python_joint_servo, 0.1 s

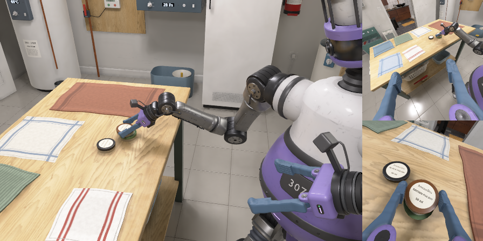R joints -12 25 44 116 -159 66 10, 388 -650 43, 66 -50 -57, -61 -80 0, 69. L joints 56 28 -20 126 -94 85 8, 409 67 329, 25 -86 -46, -94 -32 9, 100. Torso joints 187. Camera 770 301 730, -48 -69 -55, -82 57 0
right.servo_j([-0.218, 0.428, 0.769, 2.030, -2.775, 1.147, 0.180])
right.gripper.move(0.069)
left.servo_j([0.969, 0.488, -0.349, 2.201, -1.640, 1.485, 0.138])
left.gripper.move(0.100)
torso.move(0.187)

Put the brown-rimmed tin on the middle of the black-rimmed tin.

right.servo_j([-0.212, 0.434, 0.767, 2.032, -2.776, 1.156, 0.184])
right.gripper.move(0.060)
